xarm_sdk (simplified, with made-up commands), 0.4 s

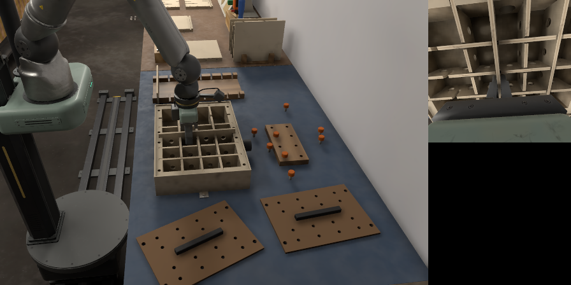R 455 -225 810, 0 0 -100, -2 -100 0, 5. Base. Camera 397 -1096 1458, 12 79 -60, 99 -14 1
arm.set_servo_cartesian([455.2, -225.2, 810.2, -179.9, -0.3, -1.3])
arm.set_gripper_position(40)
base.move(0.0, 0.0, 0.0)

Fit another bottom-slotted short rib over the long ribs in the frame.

arm.set_servo_cartesian([455.3, -223.2, 807.4, -179.9, -0.2, -1.4])
arm.set_gripper_position(1)
base.move(0.0, 0.1, 0.0)
